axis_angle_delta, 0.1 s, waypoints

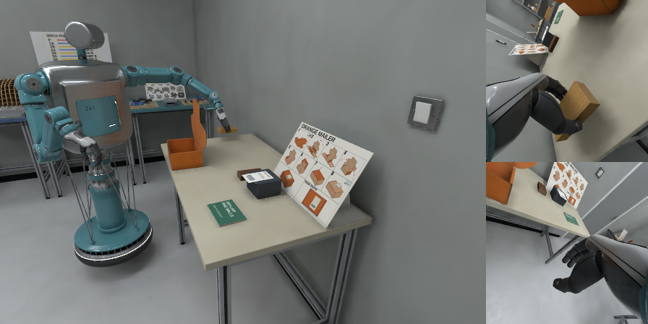R 444 -201 914, 8 3 -100, 95 30 8, 38, tips 15 20 125, 21 73 125, 4 73 125. L 413 662 858, 16 26 -95, -85 52 0, 54, tips 14 -13 124, 21 -81 125, 5 -82 125. Base. Camera 1572 -626 1366, -57 72 -40, 78 62 1

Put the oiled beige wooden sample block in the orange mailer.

right position: 0.0 -0.1 0.0; rotation: 0.73 -0.65 0.19 0.1; gripper: 3.9; thumb: 0.0 0.0 0.0; index: 0.0 0.0 0.0; middle: 0.0 0.1 0.1
left position: 0.0 0.0 0.1; rotation: 0.82 -0.50 0.30 0.1; gripper: 4.0; thumb: 0.2 -2.8 -0.6; index: -0.1 1.8 -0.3; middle: -0.1 1.0 -0.2
base: -1.3 -2.1 0.1
